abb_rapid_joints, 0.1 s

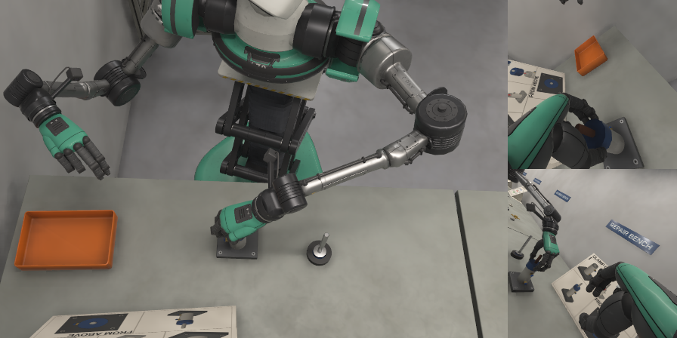R joints 45 29 12 101 87 -92 -36, 528 -230 241, 28 50 -82, 39 72 58, 34, tips 15 23 124, 23 71 125, 7 72 125, -10 40 66, -22 39 60. L joints 115 47 -108 103 109 -45 -14, 515 72 106, -1 -2 -100, -46 89 -1, 40, tips 15 -18 124, 24 -73 125, 6 -74 125, -10 -40 59, -21 -40 54. Torso joints 230. Base. Camera 881 222 1163, -44 -13 -89, -31 95 1
T_ROB_R: MoveAbsJ [44.7,28.6,12.0,100.8,87.0,-91.8,-36.2], vmax, fine, tool0;
T_ROB_R: g_MoveTo 33.9;
T_ROB_R: Set_thumb [15.1,22.6,124.2];
T_ROB_R: Set_index [23.3,71.4,125.2];
T_ROB_R: Set_middle [6.6,71.6,125.0];
T_ROB_R: Set_ring [-10.0,40.0,66.1];
T_ROB_R: Set_little [-21.5,39.2,59.6];
T_ROB_L: MoveAbsJ [115.0,47.1,-108.5,102.6,109.5,-45.3,-14.1], vmax, fine, tool0;
T_ROB_L: g_MoveTo 40.3;
T_ROB_L: Set_thumb [15.0,-18.3,124.4];
T_ROB_L: Set_index [24.1,-73.1,125.4];
T_ROB_L: Set_middle [5.6,-74.3,125.3];
T_ROB_L: Set_ring [-9.7,-40.3,59.1];
T_ROB_L: Set_little [-21.1,-39.6,53.9];
Set_torso [229.9];
Set_base [0.0,0.0,0.0];

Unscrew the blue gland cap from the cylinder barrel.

T_ROB_R: MoveAbsJ [44.6,28.8,11.9,101.0,87.2,-91.6,-36.1], vmax, fine, tool0;
T_ROB_R: g_MoveTo 33.7;
T_ROB_R: Set_thumb [15.2,23.0,124.3];
T_ROB_R: Set_index [23.4,70.8,125.3];
T_ROB_R: Set_middle [6.5,70.7,125.2];
T_ROB_R: Set_ring [-10.1,40.5,65.8];
T_ROB_R: Set_little [-21.2,39.2,59.5];
T_ROB_L: MoveAbsJ [124.9,45.8,-118.5,110.4,91.4,-40.4,23.3], vmax, fine, tool0;
T_ROB_L: g_MoveTo 25.8;
T_ROB_L: Set_thumb [20.6,-63.9,106.2];
T_ROB_L: Set_index [21.6,-49.5,118.6];
T_ROB_L: Set_middle [5.2,-49.8,116.2];
T_ROB_L: Set_ring [-9.8,-40.8,57.8];
T_ROB_L: Set_little [-21.0,-40.6,52.5];
Set_base [0.1,-0.1,0.0];
